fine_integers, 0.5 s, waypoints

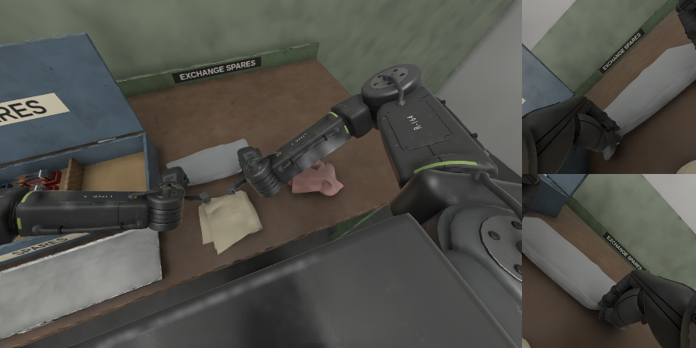R 467 -95 20, 27 0 -96, 96 0 27, 0, tips 12 31 105, 20 41 105, 6 42 106, -8 36 47, -18 35 43. L 466 96 20, 27 0 -96, -96 0 -27, 0, tips 15 -32 105, 22 -41 105, 5 -38 104, -8 -36 47, -18 -35 43. Base. Head -20 58. Camera 118 -23 539, 50 -18 -85, -34 -94 0
46701,-9510,1995,20788,20704,2876,0,1193,3072,10494,2027,4052,10502,571,4228,10640,-842,3633,4682,-1819,3481,4256,46637,9577,1992,-20768,20723,-2853,0,1479,-3184,10516,2150,-4136,10536,475,-3764,10383,-845,-3634,4701,-1829,-3517,4306,0,0,0,-3465,10131

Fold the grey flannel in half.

46491,-9545,2680,21042,20947,2469,4539,1263,1056,10406,2012,6730,10471,510,6759,10476,-837,3424,5456,-1718,3256,4940,46393,9585,2662,-20972,20950,-2393,4571,1259,-1084,10425,1999,-6761,10462,510,-6852,10434,-843,-3431,5440,-1720,-3295,4874,-9,10,0,-3463,10131
